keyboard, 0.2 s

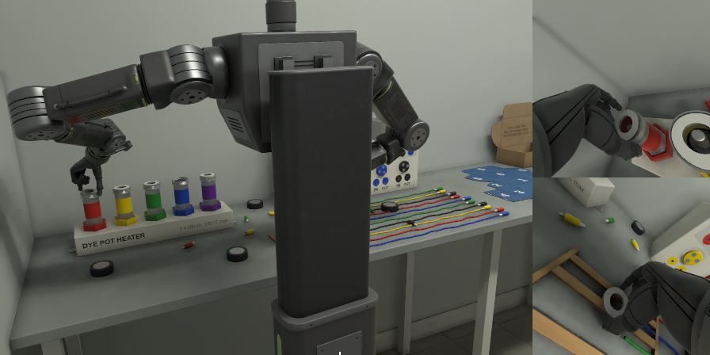R 93 512 1245, 0 100 -1, -38 1 93, 35, tips 12 7 105, 12 72 105, 5 36 62, -8 34 55, -17 33 50. L -526 350 1217, -10 99 4, 90 10 -43, 41, tips 13 -2 105, 12 -76 106, 5 -36 63, -8 -34 56, -18 -33 50. Base. Camera 528, -1 27 96, 100 4 0

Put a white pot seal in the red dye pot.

L> f1 x1
